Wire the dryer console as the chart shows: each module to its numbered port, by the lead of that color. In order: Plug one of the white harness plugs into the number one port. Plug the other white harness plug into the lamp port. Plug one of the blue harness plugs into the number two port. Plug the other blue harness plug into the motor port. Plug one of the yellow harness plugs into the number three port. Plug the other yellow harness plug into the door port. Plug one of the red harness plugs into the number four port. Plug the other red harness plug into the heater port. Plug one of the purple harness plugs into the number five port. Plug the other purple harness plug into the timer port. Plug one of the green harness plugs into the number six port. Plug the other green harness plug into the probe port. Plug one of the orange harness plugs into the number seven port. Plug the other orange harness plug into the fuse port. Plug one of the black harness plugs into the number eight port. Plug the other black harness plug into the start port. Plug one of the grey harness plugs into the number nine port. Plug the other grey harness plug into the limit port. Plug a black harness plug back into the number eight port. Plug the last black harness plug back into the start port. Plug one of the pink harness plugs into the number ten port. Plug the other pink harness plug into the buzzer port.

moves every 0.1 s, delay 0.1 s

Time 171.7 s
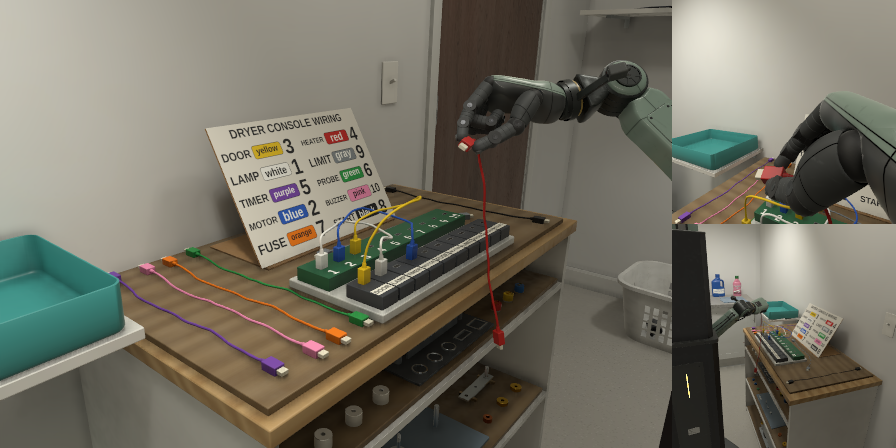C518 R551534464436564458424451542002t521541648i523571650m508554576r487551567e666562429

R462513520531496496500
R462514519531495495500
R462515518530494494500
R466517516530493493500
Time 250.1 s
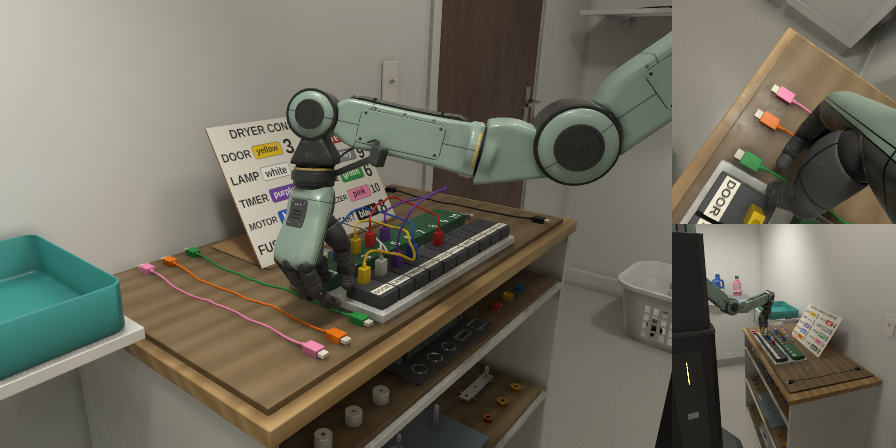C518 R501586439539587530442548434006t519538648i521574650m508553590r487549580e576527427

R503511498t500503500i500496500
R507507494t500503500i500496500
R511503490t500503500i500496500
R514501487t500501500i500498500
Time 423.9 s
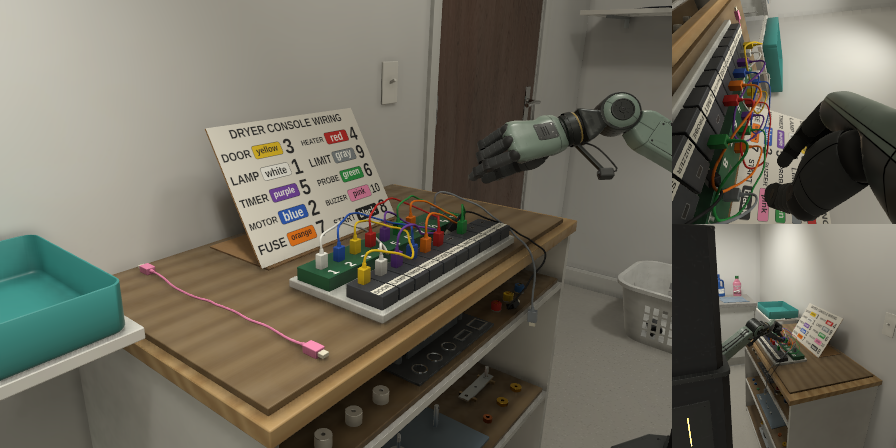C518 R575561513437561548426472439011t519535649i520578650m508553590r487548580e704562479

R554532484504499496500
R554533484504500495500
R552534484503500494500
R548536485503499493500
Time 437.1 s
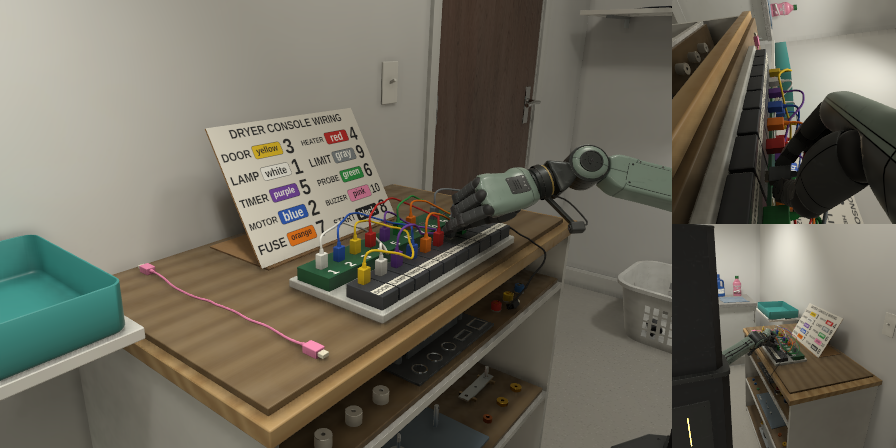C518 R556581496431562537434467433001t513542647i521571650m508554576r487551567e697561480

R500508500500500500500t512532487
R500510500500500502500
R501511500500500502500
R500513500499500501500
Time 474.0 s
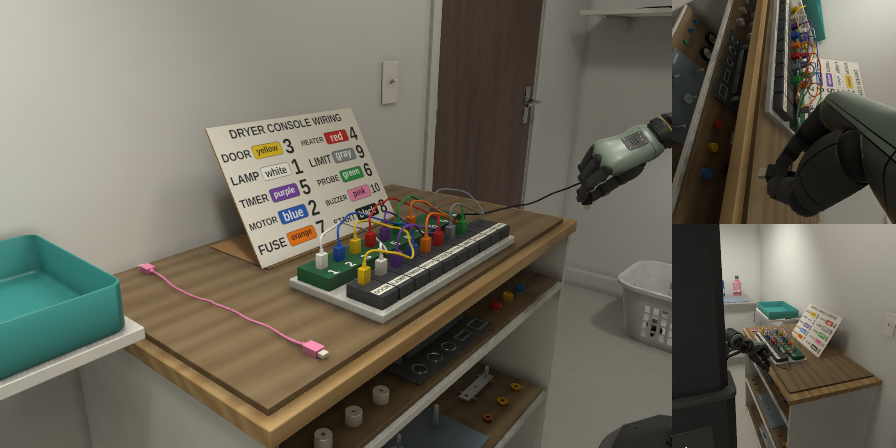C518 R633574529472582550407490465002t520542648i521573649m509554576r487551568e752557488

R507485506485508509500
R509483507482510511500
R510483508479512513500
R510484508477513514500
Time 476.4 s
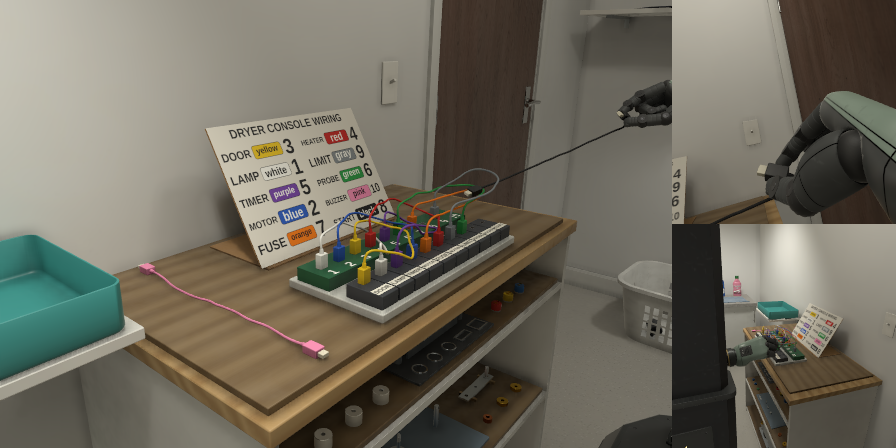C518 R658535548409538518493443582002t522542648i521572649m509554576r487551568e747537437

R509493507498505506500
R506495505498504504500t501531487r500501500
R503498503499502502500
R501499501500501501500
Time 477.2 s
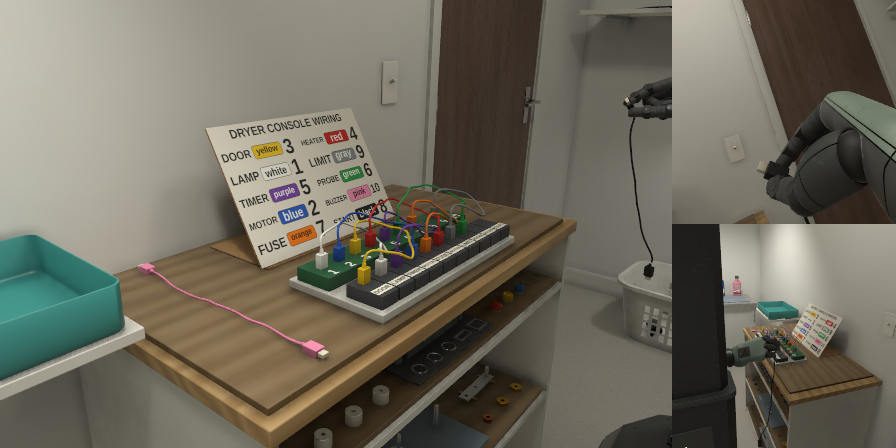C518 R662531552408529524505447584002t520542648i521572649m509554576r487552568e747535435

hold
hold
hold
hold
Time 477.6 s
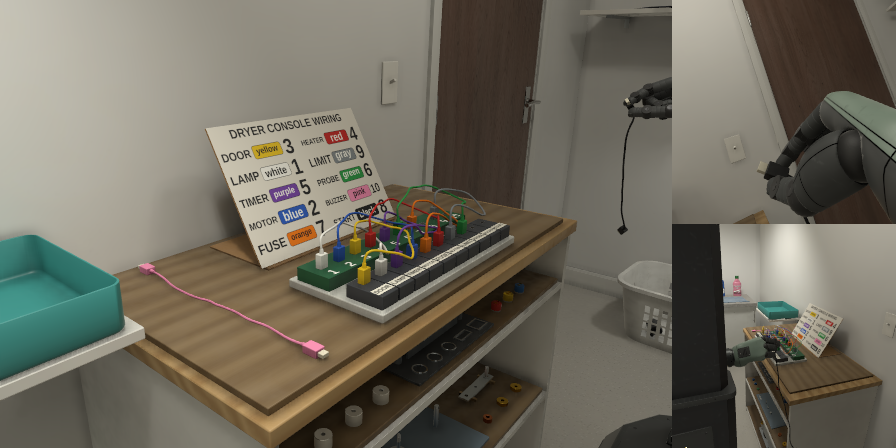C518 R661531552408529524505446584002t520542648i521572649m509554576r487552568e747535435

hold
hold
hold
hold
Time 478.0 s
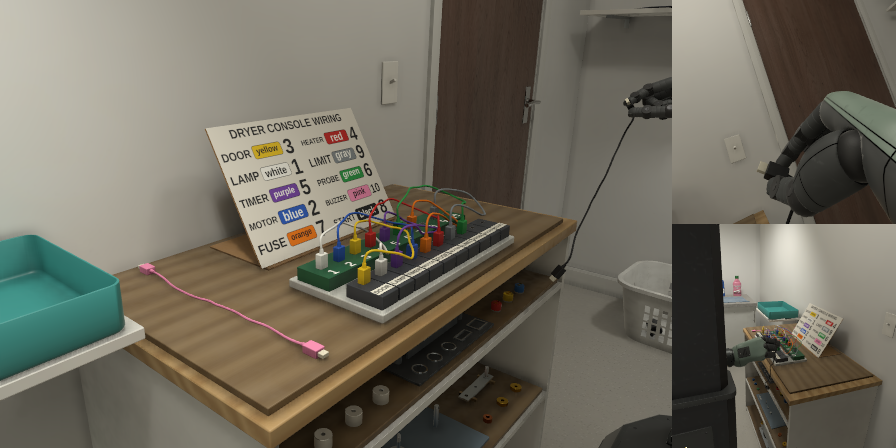C518 R661531552408529524505446584002t520542648i521572649m509554576r487552568e747535435

hold
hold
hold
hold
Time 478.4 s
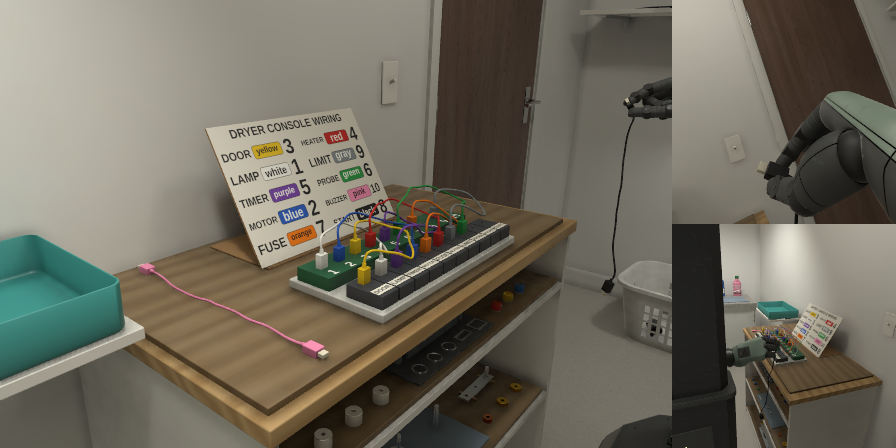C518 R661531552408529524505447584002t520542648i521572649m509554576r487552568e747535435

hold
hold
hold
hold
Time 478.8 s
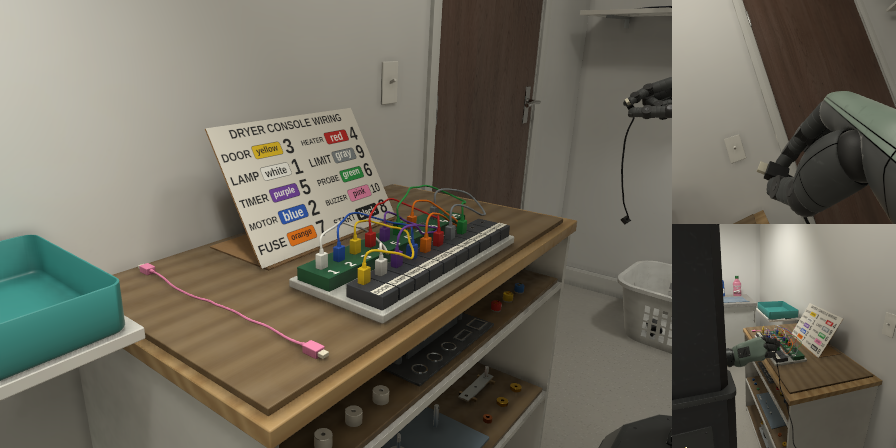C518 R661531552408529524505446584002t520542648i521572649m509554576r487552568e747535435

hold
hold
hold
hold
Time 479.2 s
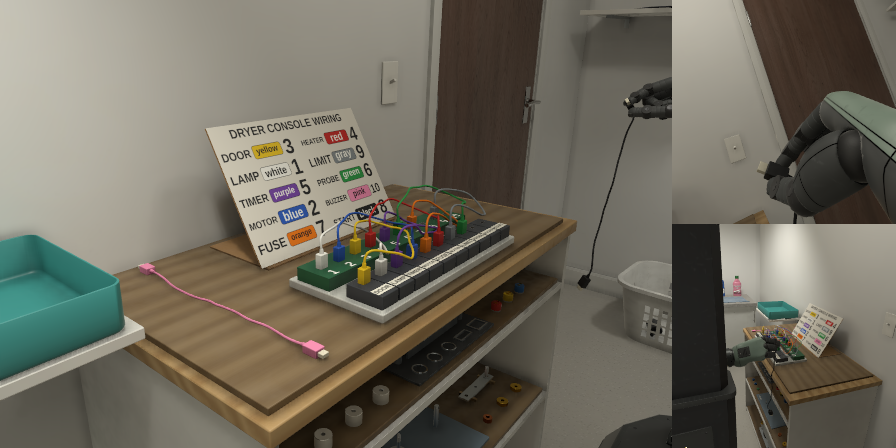C518 R661531552408529524505446584002t520542648i521572649m509554576r487552568e747535435

hold
hold
hold
hold
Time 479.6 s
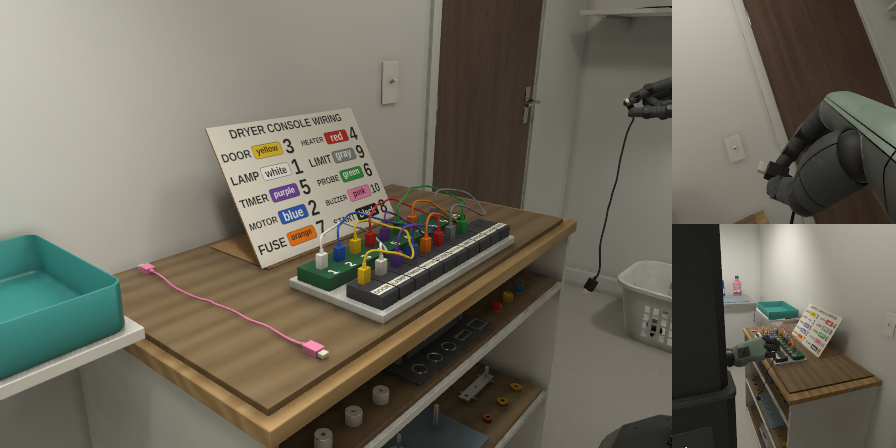C518 R661531552408529524505447584002t520542648i521572649m509554576r487552568e747535435

hold
R495499496499497501500
R488499489498493502500
R479499480498489502500
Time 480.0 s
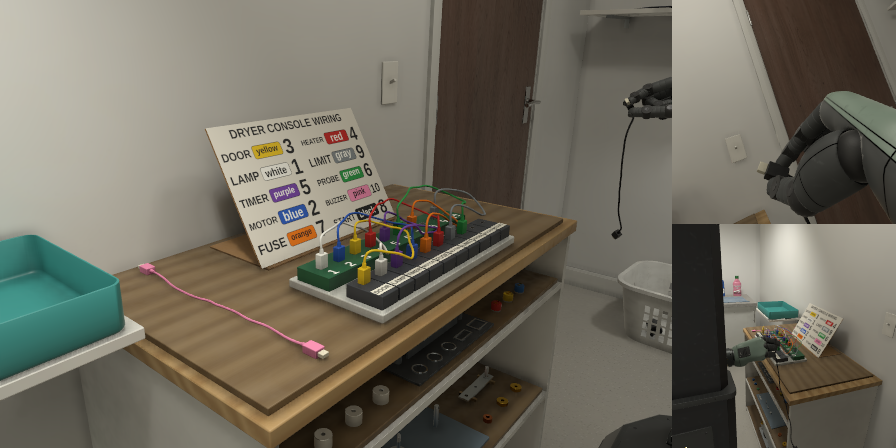C518 R661531551407529522504447585002t520542648i521572649m509554576r487552568e748536436

R472498473498485501500
R469497470500483499500
R467497470503483498500
R466497470505484497500
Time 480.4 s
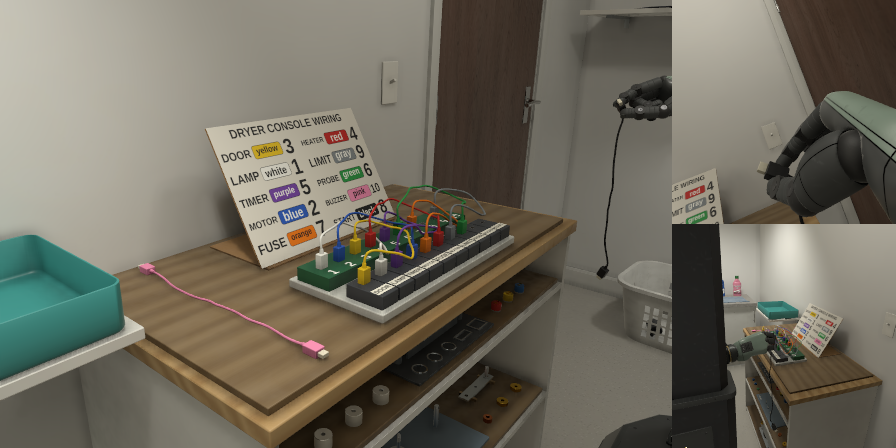C518 R649530539404528502487449585002t520542648i521572649m509554576r487552568e760538446

R466497469508485496500
R466496467512485496500
R465496466514484495500
R462496465516484494500
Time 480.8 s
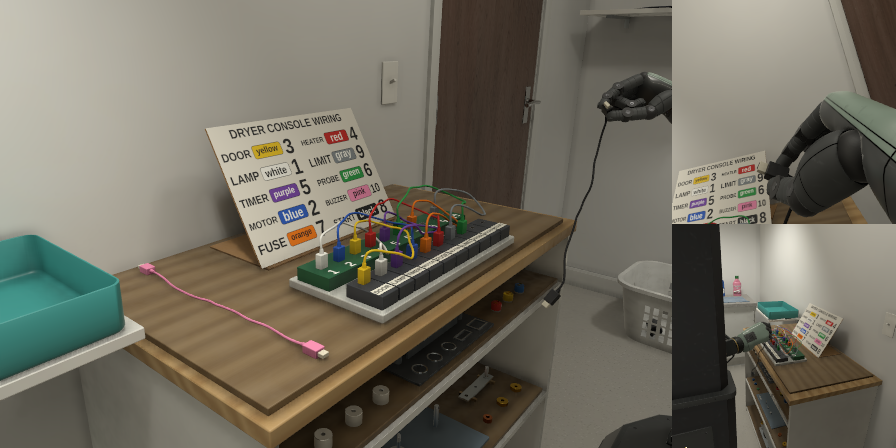C518 R634529525407534484465440572002t520542648i521572649m509554576r487552568e767545465

R460495463518485494500
R460495462517487495500
R461495462515488496500
R459496462513490497500
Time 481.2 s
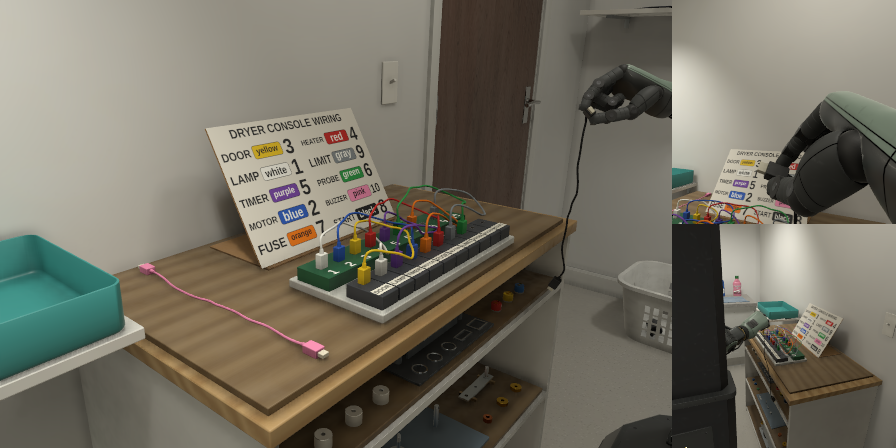C518 R618528508416547474446429546002t520542648i521572649m509554576r487552568e759554485

R456498463512492499500
R453502472514495500500
R452507485517498499500
R451512502521501499500
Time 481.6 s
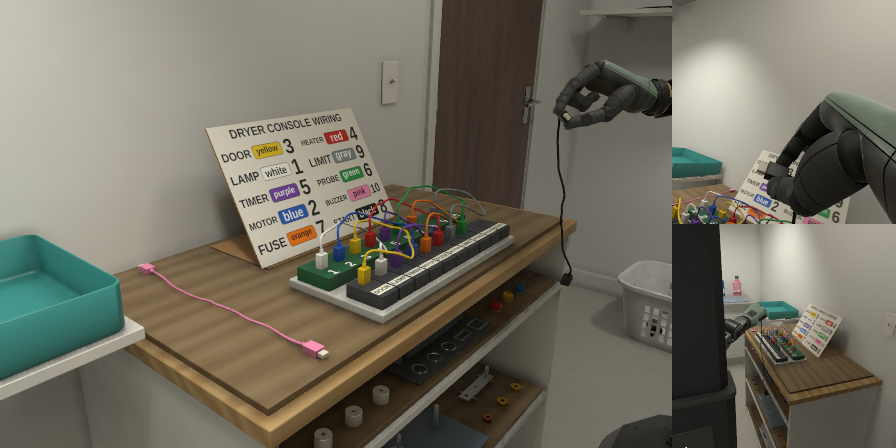C518 R599528493420554475440423524002t520542648i521572649m509554576r487552568e739560497

R450517518525503499500
R449521527527503497500
R448522530528503496500
R451523530529503495500
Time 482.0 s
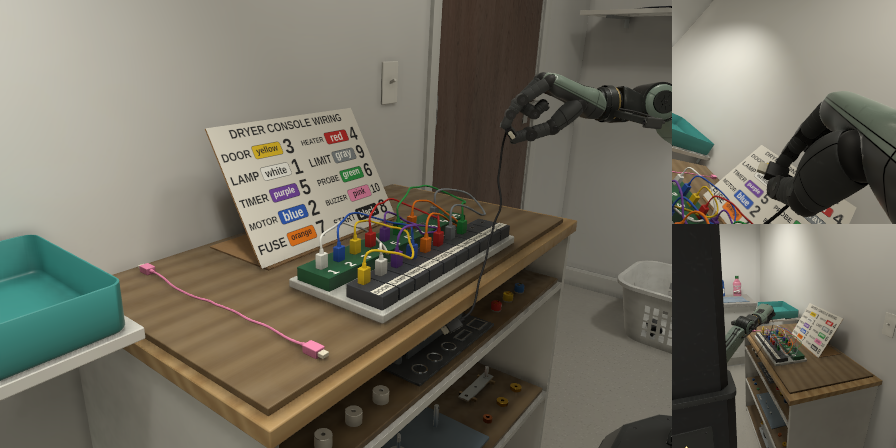C518 R577536498421562498438421497002t520542648i521572649m509554576r487552568e717562499

R455524528530502495500
R464524523530499494500
R473524518530498493500
R482525513530497494500
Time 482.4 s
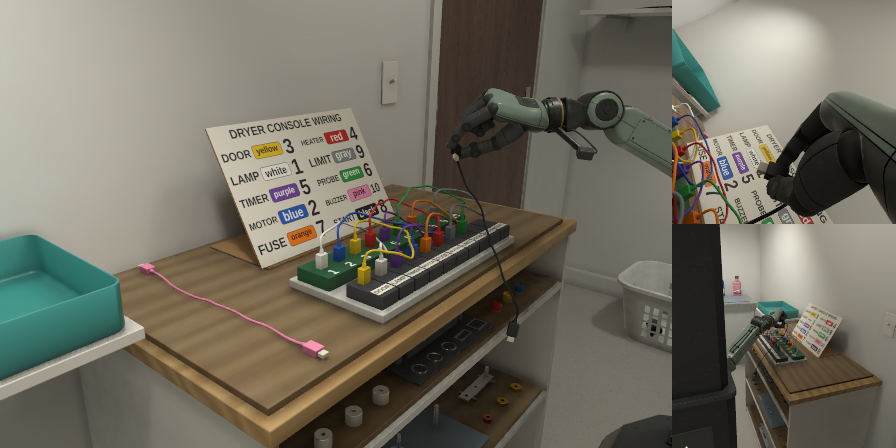C518 R557546510426562526433435465002t520542648i521572649m509554576r487552568e699559501

R488526509530495494500
R492526507530494493500
R492526506529493493500
R492526506526493494500
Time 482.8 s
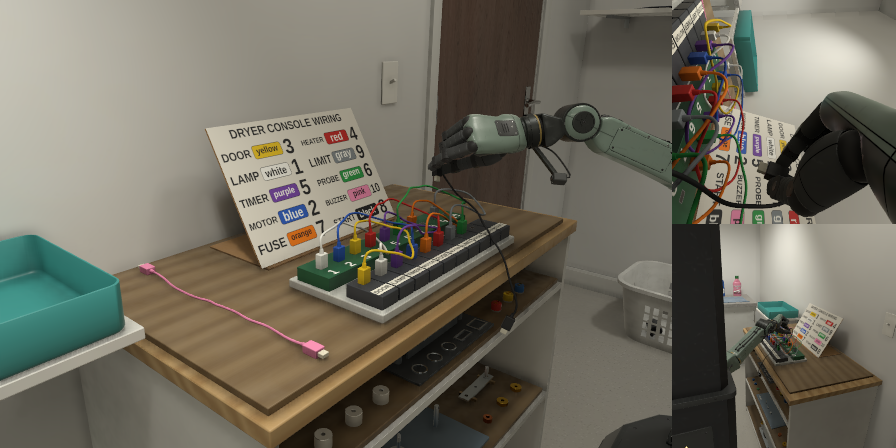C518 R551557515429551548431464437002t520542648i521572649m509554576r487552568e694558502

R493526506522494494500
R494525506515496493500
R495524505509497493500
R496521503504499495500
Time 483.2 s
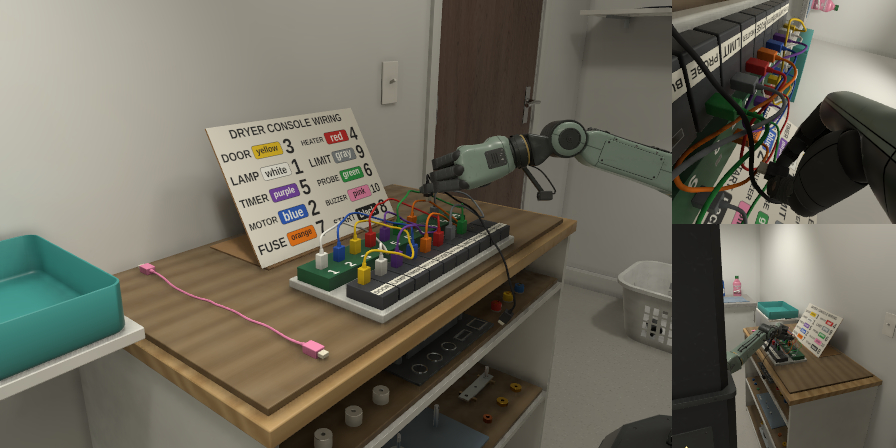C518 R548568518429541557436494424002t520542648i521572649m509554576r487552568e691557502

R498517502501500496500
R499511501500500497500t504532486
R499507500
R499503500
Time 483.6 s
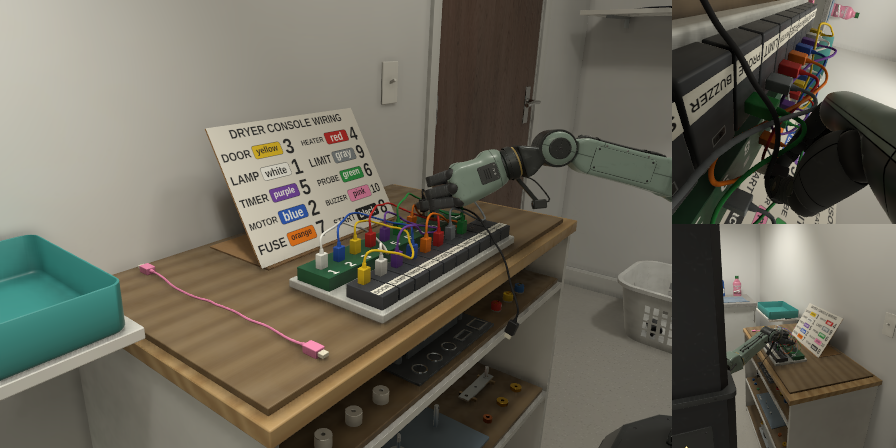C518 R547575520431543558436501423002t520542648i521572649m509554576r487552568e689556502

R500502500
hold
hold
hold
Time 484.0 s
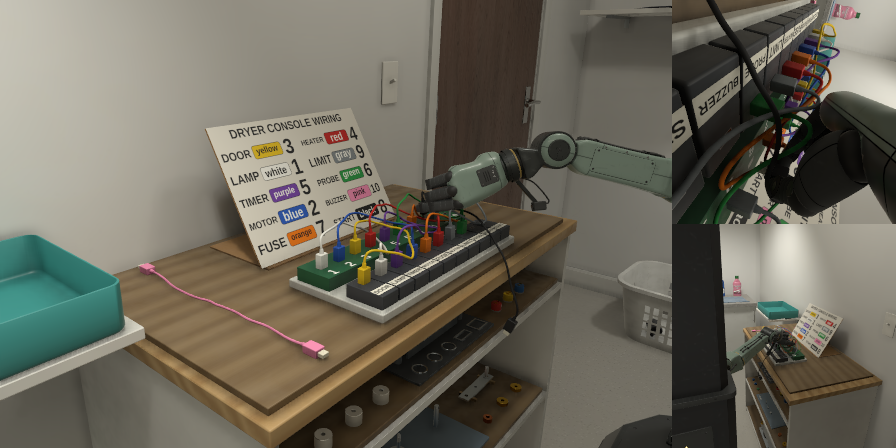C518 R546576520431543558436501423002t520542648i521572649m509554576r487552568e689556502

hold
hold
hold
hold
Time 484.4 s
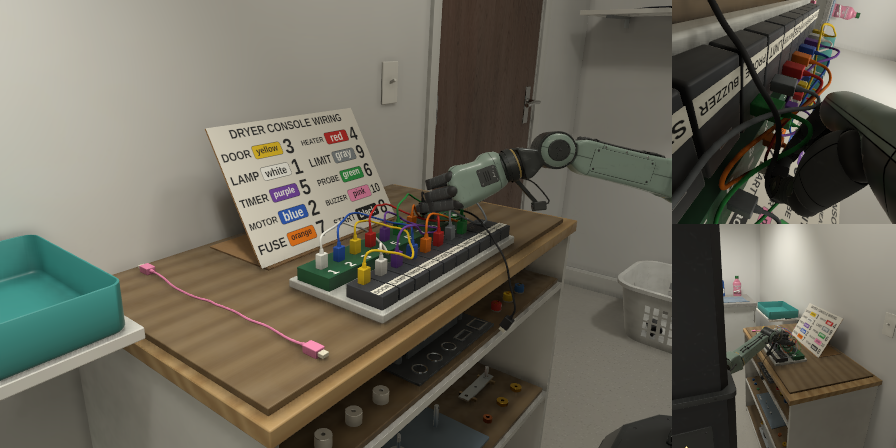C518 R546576520431543558436501423002t520542648i521572649m509554576r487552568e689556502

hold
hold
hold
hold
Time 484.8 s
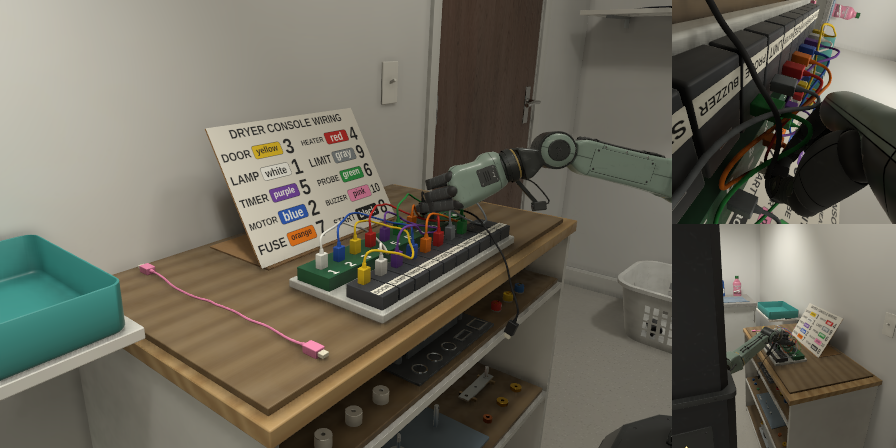C518 R546576519431543558436501423002t520542648i521572649m509554576r487552568e689556502

hold
hold
hold
hold
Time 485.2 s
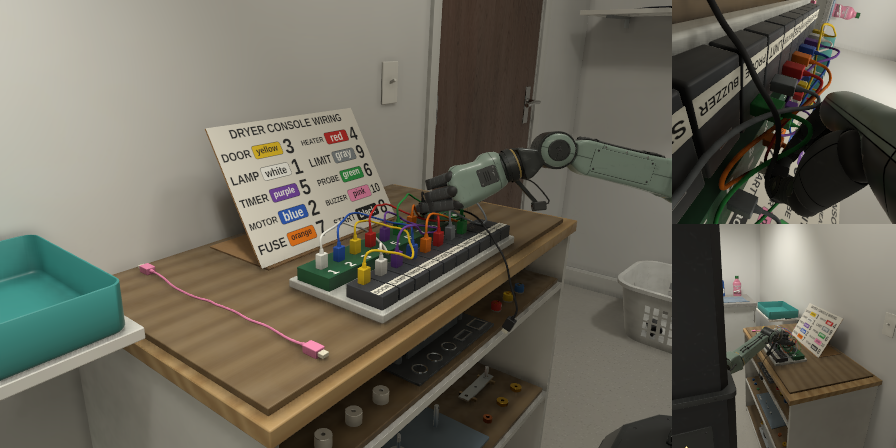C518 R546576519431543558436501423002t520542648i521572649m509554576r487552568e689556502

hold
hold
hold
hold
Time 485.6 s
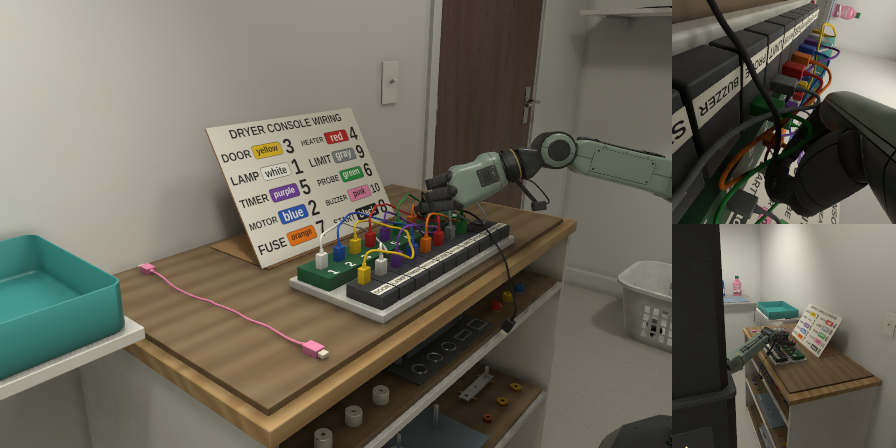C518 R546576519431543558436501423002t520542648i521572649m509554576r487552568e689556502

hold
R500503499501499506500
R501506499502498512500
R502507500502499509500
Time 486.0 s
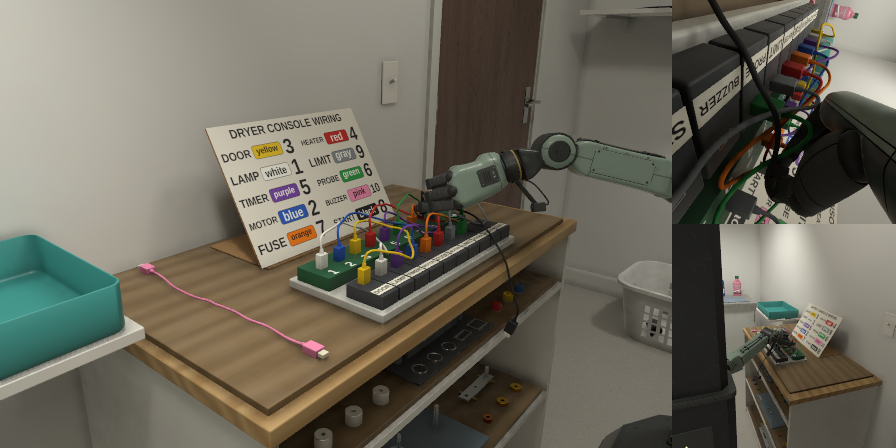C518 R546577519429540557437499422002t520542648i521572649m509554576r487552568e690557502

R501506500
R500506500
R499507499500501501500
R500507499499502502500
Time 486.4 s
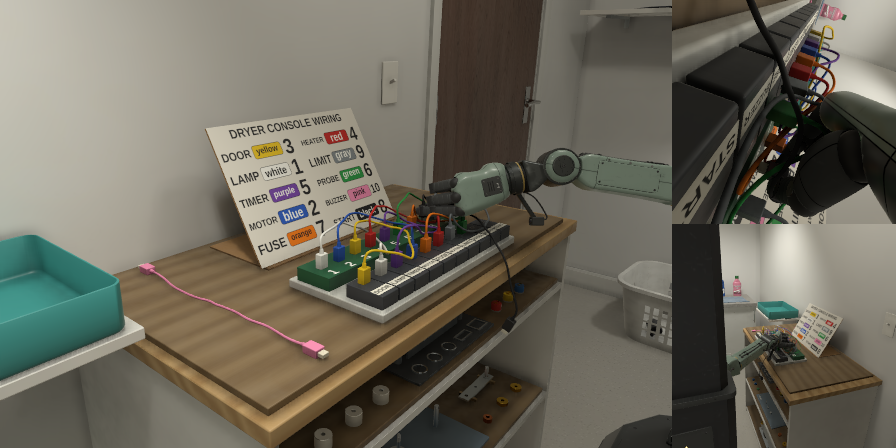C518 R547578519425534557438495422002t520542648i521572649m509554576r487552568e692558502

R500508500497502503500
hold
hold
R500505499
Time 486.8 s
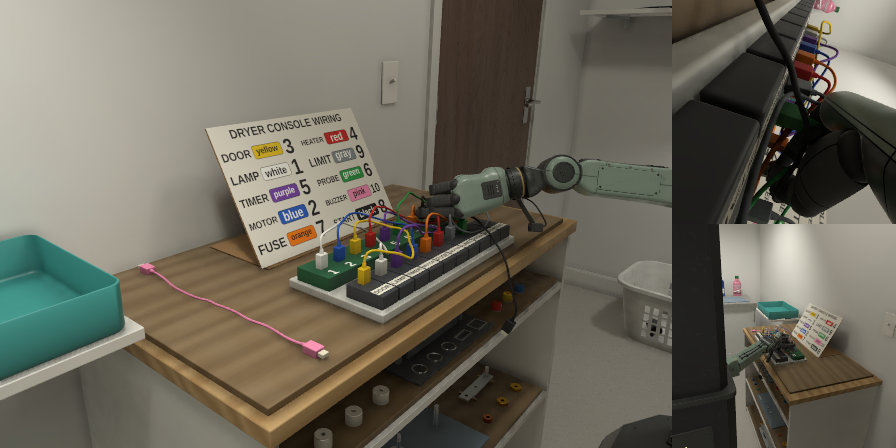C518 R546579520425533558437490423001t516543648i521572649m509554576r487552568e692558502

hold
hold
hold
hold
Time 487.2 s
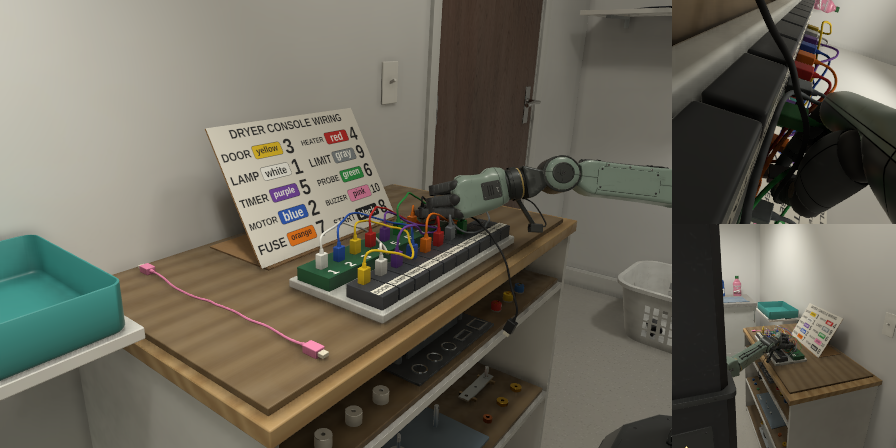C518 R546580520425533558436490423001t516543648i521572649m509554576r487552568e693558502

hold
hold
hold
hold
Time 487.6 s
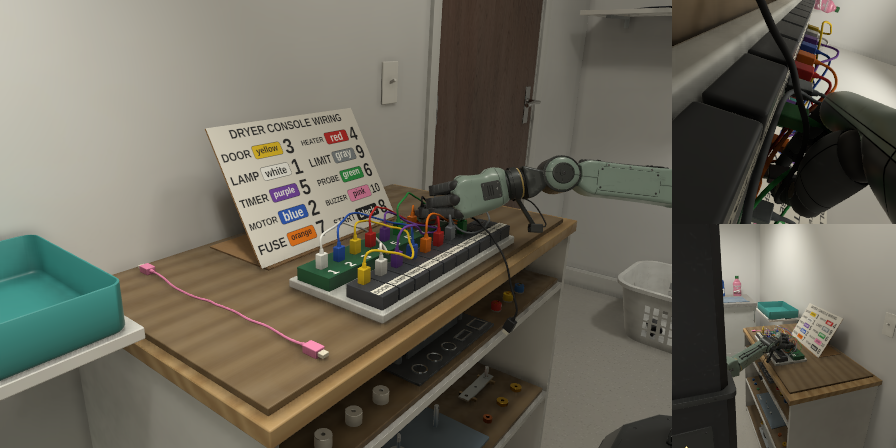C518 R546580520425533558436490423001t515543648i521572649m509554576r487552568e693558502

hold
hold
hold
hold
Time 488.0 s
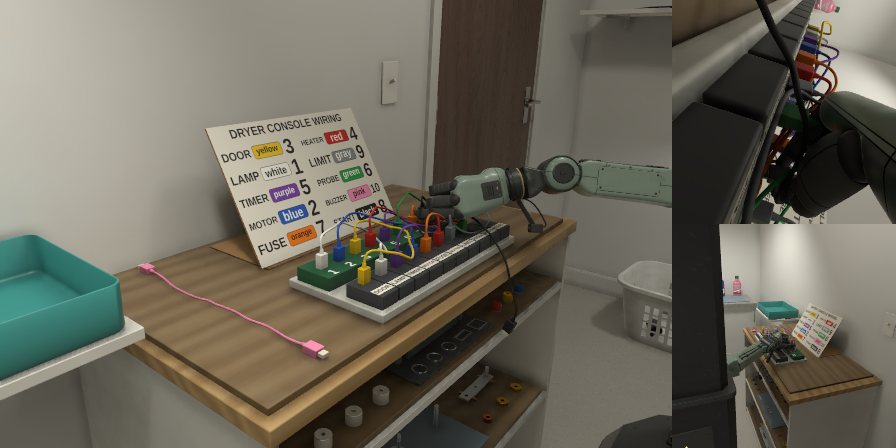C518 R546580519425533558436490423001t515543648i521572649m509554576r487552568e693558502

hold
hold
hold
hold
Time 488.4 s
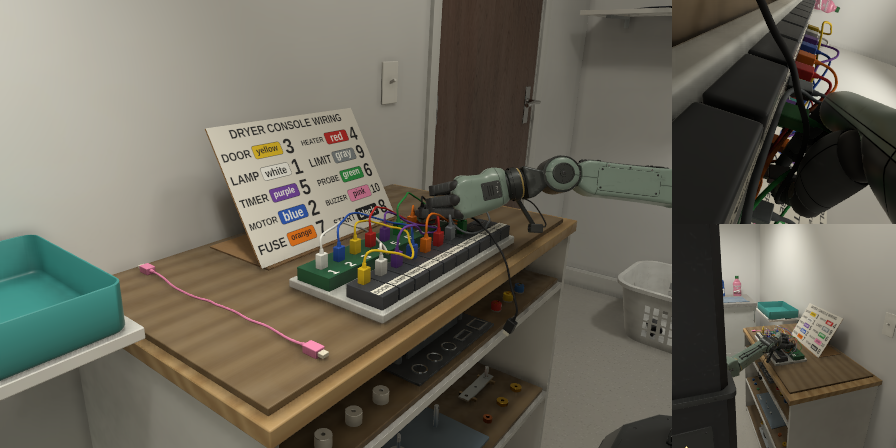C518 R546580519425533558436490423001t515543648i521572649m509554576r487552568e693558502

hold
hold
hold
hold
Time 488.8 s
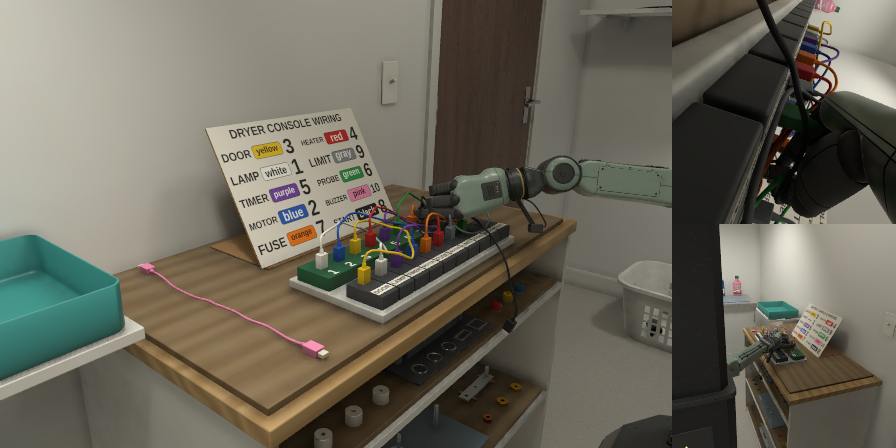C518 R546580519425533558436490423001t515543647i521572649m509554576r487552568e693558502

hold
hold
hold
hold
